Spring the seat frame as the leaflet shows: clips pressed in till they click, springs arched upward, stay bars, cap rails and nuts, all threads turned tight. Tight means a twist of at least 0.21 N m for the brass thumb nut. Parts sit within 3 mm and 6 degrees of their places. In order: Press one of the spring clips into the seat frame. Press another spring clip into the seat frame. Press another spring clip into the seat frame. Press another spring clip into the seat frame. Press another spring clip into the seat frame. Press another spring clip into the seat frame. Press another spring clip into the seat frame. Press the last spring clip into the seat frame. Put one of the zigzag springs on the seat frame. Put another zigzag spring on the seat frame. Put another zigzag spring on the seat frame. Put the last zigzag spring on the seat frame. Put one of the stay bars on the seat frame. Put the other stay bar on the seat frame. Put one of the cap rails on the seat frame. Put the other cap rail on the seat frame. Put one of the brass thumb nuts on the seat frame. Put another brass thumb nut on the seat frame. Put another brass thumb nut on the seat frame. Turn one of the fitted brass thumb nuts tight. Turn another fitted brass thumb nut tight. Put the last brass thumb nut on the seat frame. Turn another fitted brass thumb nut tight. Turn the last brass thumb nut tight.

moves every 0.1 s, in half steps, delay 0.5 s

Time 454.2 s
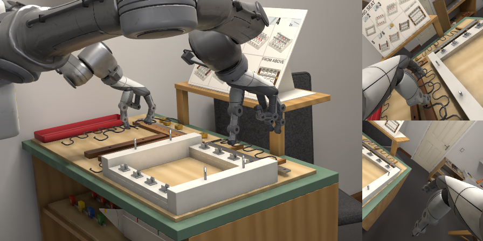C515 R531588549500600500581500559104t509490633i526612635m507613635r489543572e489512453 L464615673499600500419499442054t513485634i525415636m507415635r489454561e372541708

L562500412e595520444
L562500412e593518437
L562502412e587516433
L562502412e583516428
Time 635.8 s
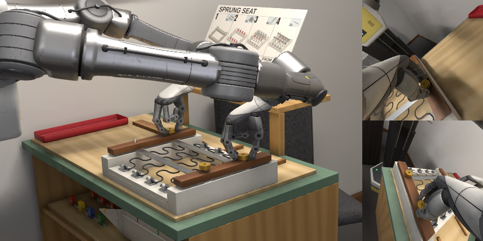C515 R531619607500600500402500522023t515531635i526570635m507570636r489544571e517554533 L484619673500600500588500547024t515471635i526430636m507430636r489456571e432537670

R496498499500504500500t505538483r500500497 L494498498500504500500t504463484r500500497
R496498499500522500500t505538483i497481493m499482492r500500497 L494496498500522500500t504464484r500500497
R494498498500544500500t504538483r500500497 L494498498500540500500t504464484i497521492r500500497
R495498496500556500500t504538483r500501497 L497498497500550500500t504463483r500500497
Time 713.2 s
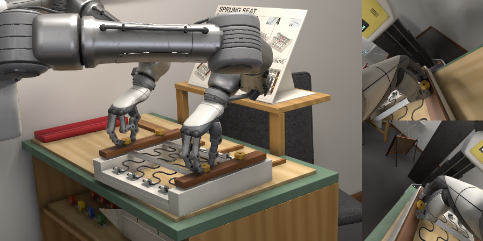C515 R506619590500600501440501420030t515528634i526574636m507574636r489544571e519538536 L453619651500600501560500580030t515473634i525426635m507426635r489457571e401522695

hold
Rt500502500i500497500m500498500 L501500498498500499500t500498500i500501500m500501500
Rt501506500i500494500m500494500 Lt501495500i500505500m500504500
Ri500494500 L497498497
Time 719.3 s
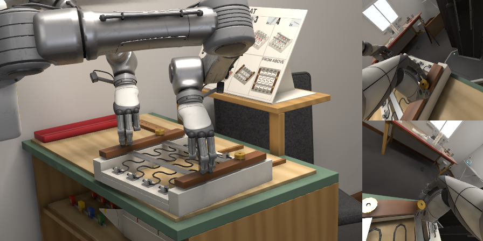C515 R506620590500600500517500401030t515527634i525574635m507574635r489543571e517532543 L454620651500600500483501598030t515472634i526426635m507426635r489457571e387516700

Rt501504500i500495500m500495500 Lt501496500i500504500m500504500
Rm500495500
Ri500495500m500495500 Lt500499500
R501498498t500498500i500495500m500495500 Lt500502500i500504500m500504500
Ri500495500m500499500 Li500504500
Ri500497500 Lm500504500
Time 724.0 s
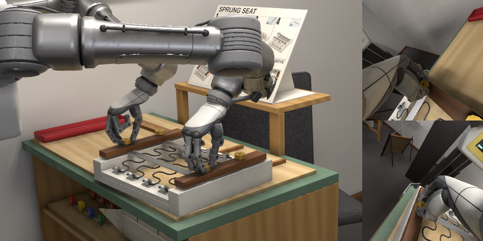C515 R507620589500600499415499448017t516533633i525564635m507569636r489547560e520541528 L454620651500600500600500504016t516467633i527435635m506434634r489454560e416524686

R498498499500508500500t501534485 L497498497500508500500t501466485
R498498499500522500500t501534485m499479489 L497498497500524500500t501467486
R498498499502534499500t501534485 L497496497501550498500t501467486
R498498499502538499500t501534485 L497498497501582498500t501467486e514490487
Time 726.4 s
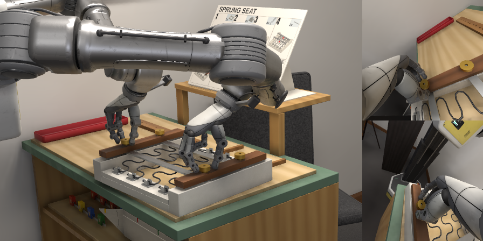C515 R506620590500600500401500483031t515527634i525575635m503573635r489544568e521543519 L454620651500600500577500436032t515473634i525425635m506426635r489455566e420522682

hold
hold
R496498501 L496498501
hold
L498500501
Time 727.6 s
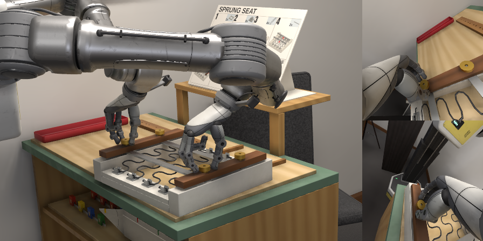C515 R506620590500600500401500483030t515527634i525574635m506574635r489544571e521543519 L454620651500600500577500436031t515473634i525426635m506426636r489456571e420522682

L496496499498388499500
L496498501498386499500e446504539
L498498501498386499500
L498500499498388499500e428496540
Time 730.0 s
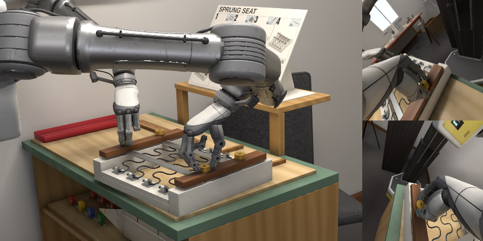C515 R506620590500600500401500483018t516533634i525569635m507566635r489544570e521543520 L453620651500600499482501598023t515471634i526432635m507430635r489456571e386518701

Rt504536483r500501497 Lt502472490i498514495m500513495r500499497
Rt503536483r500501497 Lt502471489i497515495m500514494r500499497
Rt503536484i498480492r500501497 Lt502471489r500499497
Rt503536484 Lt502470489r500499497
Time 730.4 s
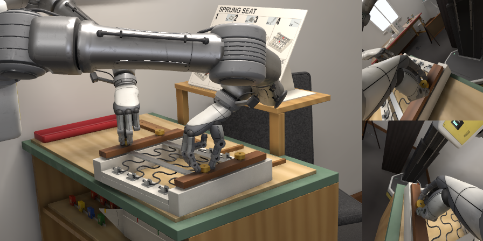C515 R506620590500600499401500483017t516534634i525569635m506565634r489544566e521543520 L453620651500600499482501598019t516468634i526434635m506432635r489456567e386518701

Rt503536484r500501498 L499498496502500501500t503469488i497515494m499515494
Rt503536484r500501499 Lt503469487i497516494r500499498
Rt503536484 Lt503468487r500499499
Rt503536484 Lt503464484i496517493m500516492
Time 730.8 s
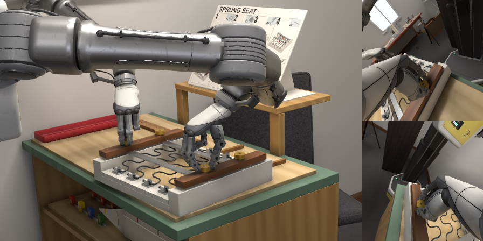C515 R506620590500600499402500483017t516534634i525569635m506565634r489545563e521543520 L453620651500600499482501598018t516467634i526434635m507433635r489455563e386518701

Rt503536484m500485493 Lt504462483i496518493m500517492
R499498498502508501500t503536484 L499498498501508498500t504463483e511504497
R499498498502522501500t502536484 L499498498500524500500t503463483
R499498498500534500500t502536484 L499498498500550500500t503463483
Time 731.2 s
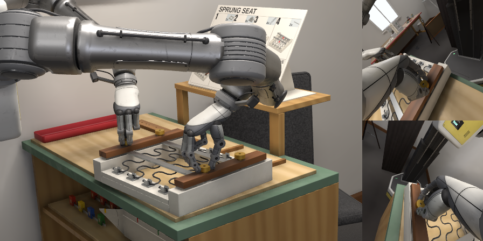C515 R506620591500600499401500483016t516534634i526568635m506564634r489546560e521543520 L453620651500600500482500598017t516468634i526435635m506433635r489454561e387517701

R499498498500538500500t502536484 L499498498500582500500t503463483e559536481
R499498498500532500500t502536484 L499498498500604500500t503463483
Rt502536483m500486493 L499498496502612501500t503463483e588528460
Rt502536483m500490495 L497498495502590501500t503464483
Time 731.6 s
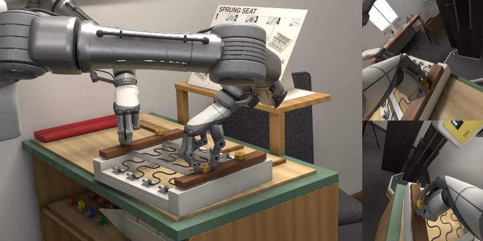C515 R506620591500600500401500487016t516534634i526568635m506565635r489546560e521543518 L453620651501600500487500599017t516467634i526434635m507433635r489453560e388518701

Rt502536483 L497498495502546501500t503463483
Rt502536484 Lt503463483
Rt502535484i495479492 Lt503463483
Rt502535484m501491496 Lt503463483
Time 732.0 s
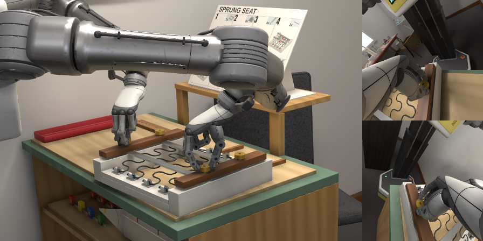C515 R506620591500600500400500510014t516534634i527568635m506561633r489546560e521543513 L453620651501600499546500589017t516467634i526434635m507433635r489453560e401524696

Rt502536484 L497498497500510500500t503463483
Rt502536484 L497498497500524500500t503463484
R496498493t501536484 L497498495502542501500t503463483e535504479
Rt501535483 L497498495502560499500t503463483
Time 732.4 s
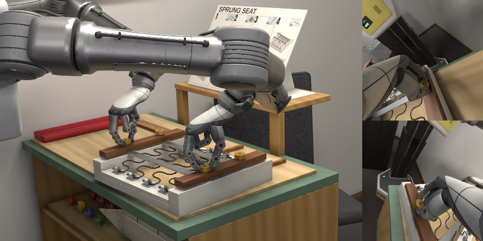C515 R506620591500600500400500510014t516535634i527569635m505561633r489546560e521543513 L453620651500600500570500571017t516467634i526435635m507433635r489453560e405525694

Rt501536483 L497498495501556498500t503463483
Rt501536484 L497498495500532500500t503463484e526502482
Rt501536484 Lt502463484i496519492
Rt501536484m499491496 Lt502463484
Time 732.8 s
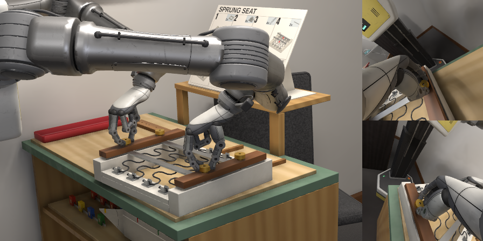C515 R506620591500600500400500510014t516535634i526569635m507561634r489546560e520543513 L453620651500600499578500562017t516467634i526435635m507433635r489453560e408525692

Rt501536484 Lt502463484
Rt501536484 L497498495501508498500t502463484i497519492
Rt501536483m500492496 L497498495501522498500t502463484
Rt501536483i497478491 L497498495500534500500t502463484
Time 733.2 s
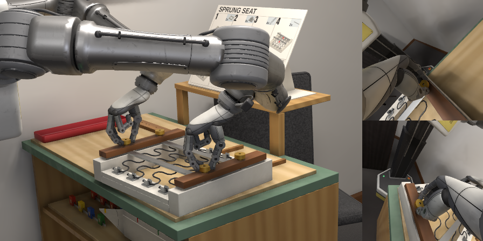C515 R506620591500600500401500510014t516535634i526569635m507561634r489546560e521543513 L454620651500600500593500536017t516467634i526435635m507433635r489453560e412525689

Rt501536483 L497498495500538500500t502463484
Rt501536483 L497498495500530500500t502463484
Rt501536483 Lt502463484
Rt501536483 L497498497502504499500t502463484
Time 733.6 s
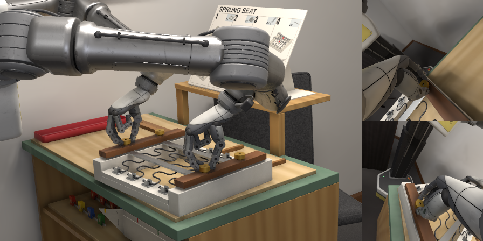C515 R506620591500600500400500510014t516534634i526569635m506561634r489546560e520543513 L454620651500600500595500532017t516467634i526435635m507433635r489453560e413525688

Rt501536483 Lt502463484
Rt501536483 Lt502463484
Rt501536483 L497498497500508500500t502463484
Rt501536483m501493497 L497498497500524500500t502463484e513500489
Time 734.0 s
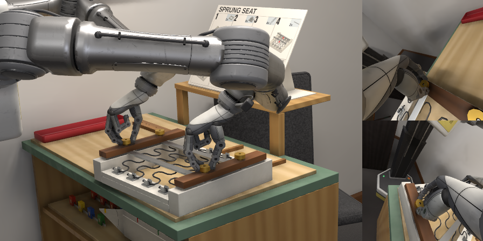C515 R506620591500600500401500510014t516535633i528568635m506561634r489546560e521543513 L454620651500600499600500510017t516467634i526435635m507433635r489453560e415525686

Rt501536483 L497498497500534500500t502463484
Rt501536483 L497498495500538500500t502463484
Rt500536483i494478491 L497498497500530500500t502463484
Rt501536483 L497498497500516500500t501463484
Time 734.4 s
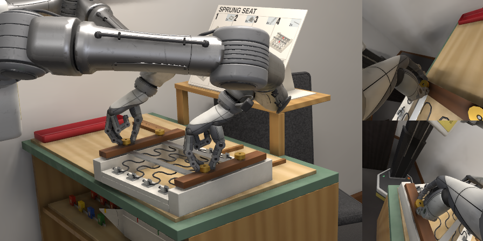C515 R506620591500600500401500510014t516535633i528568635m506561634r489546560e520543513 L454620651500600500600500508017t516467634i526435635m507433635r489453560e416525686

Rt501536483m499493497 Lt501463484
Rt501536483 Lt501463484
Rt501536483 Lt501463484
Rt500536483 L497498497501508498500t501463484
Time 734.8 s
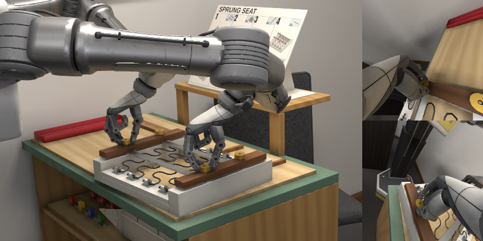C515 R506620591500600500401500510014t516535633i528568635m507561634r489546560e521543513 L454620651500600500599500485017t516467634i526435635m507433635r489453560e418524684

Rt500536483 L497498497501522498500t501463484
Rt500536483 L497498497500550500500t501463484e514494487
Rt500536483 L497498497500582500500t501463484
Rt500536483 L497498497500578500500t501463484
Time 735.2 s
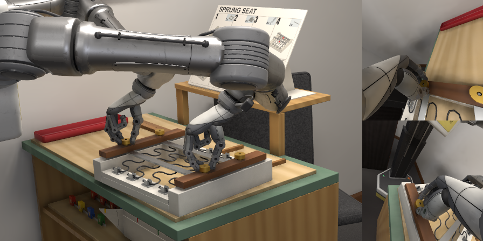C515 R506620591500600500401500510014t516535633i526569635m506561634r489546560e520543513 L454620651500600500598500481017t516467634i526435635m507433635r489453560e418524684

Rt500536483 L497498497500544500500t501463484
Rt500536483 Lt501463484
Rt500536483m501494497 Lt501464484
Rt500536483 L495496496501500498500t501464484
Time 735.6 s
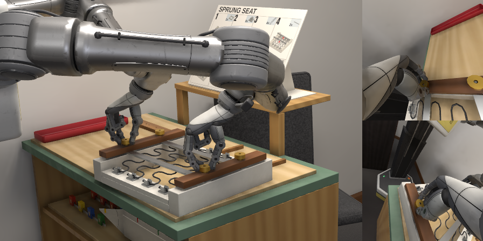C515 R506620591500600500400500510014t516535633i526569635m506561634r489546560e521543513 L454620651500600500586500449017t516467634i526435635m507433635r489453560e420523683

Rt499536483 Lt501464484
Rt499536483 L497498497t501464484
Rt499519493i498488496m500497499 Lt500481494i498510497m500509497
Rt500501500i500499500m499500500 Lt500501500i500501500m500501500
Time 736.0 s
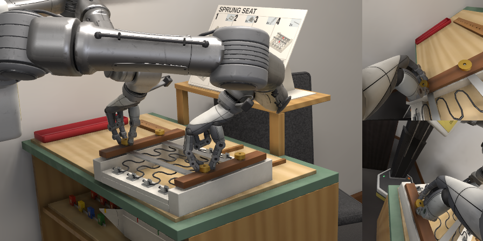C515 R506620591500600500400500510014t516535633i526569635m506561634r489546560e521543513 L454620651500600500574500433017t516467634i526435635m507433635r489453560e420522682

Rt500499500i500501500m500501500 Li500499500m500499500
L497498497
Rt500501499i500501500m501502500 Lt500500499i499500500m500499500
Rt500500499i500501500 Li499500500m500499500
R498498493t499496499i500505500m501507500 Lt499504500i499496500m500495500
Rt499495500i499507500m501513501r500498505 Lt499505500i499494499m500494499r500502505
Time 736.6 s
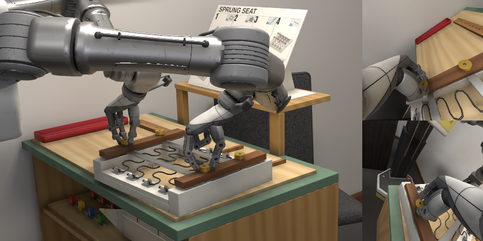C515 R506619591500600500401500510017t516533634i526570635m506562634r489546560e521543512 L454620651500600500574500433020t515469634i527434636m507432636r489453560e420522682

Ri500505500m501514501r500499506 Lt499503501i499494499r500503507
R499498498501500498500t500498501i500501500r500499506 Li500497500m500499500r500502508
Rt500500501i500498500m500501501r500499506 Lt500499500r500501506
Ri500497500m500497501 Lr500500504
Rm500497500r500499504 Lt500499500i500501500
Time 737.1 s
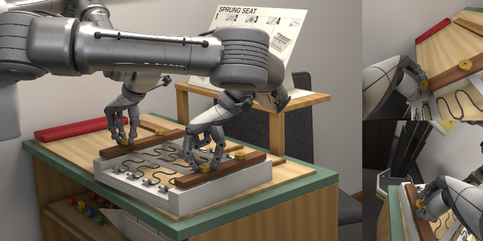C515 R506619591500600500401500511024t515530633i526574635m506566634r489546560e520543512 L454620651500600500574500433026t515471634i526430636m507429635r489453560e420522682

Ri500498500
Ri500499500 Lr500500501
hold
hold
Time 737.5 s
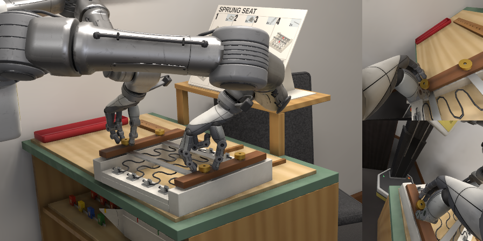C515 R506619590500600500401500511033t515527634i526576635m507576635r489544569e520543512 L454620651500600500574500433031t515473634i526425635m507426635r489456569e420523682

L497498503
hold
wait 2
R496498499 L496498499500454500500e502506499
L496498501500408500500
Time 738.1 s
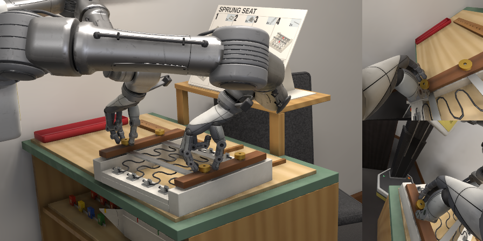C515 R506619590500600500401500511031t515527634i526574635m507574635r489544571e521543512 L454620651500600500574500433030t515473634i526426635m507426635r489456571e420522682

R496500499 L498496499498388499500
L498498499498386499500e473512523
L496498501498386499500
L496498499498386499500e455510535
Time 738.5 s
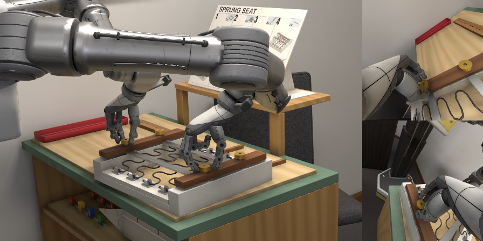C515 R506619590500600500401500511031t515527634i526574635m507574635r489544571e521543512 L453619651500600500582500442030t515473634i526426635m507426635r489456571e420523683

L496498499498386499500
R498498499 L498498499498384499500e432496541
L496500501498384499500
L498498499498384499500e418486539
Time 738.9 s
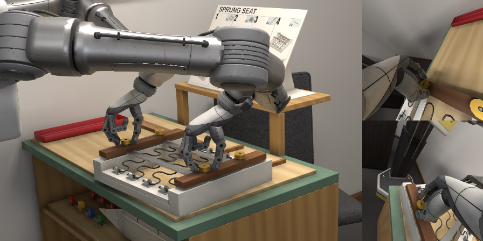C515 R506620590500600500401500511031t515527634i526574635m507574635r489544571e521543512 L454619651501600501598499520030t515473634i526426635m507426635r489456571e414525687

L498500499498386499500e422478532
L498500499499394498500
L496498499497432497500e457478513
L497496497
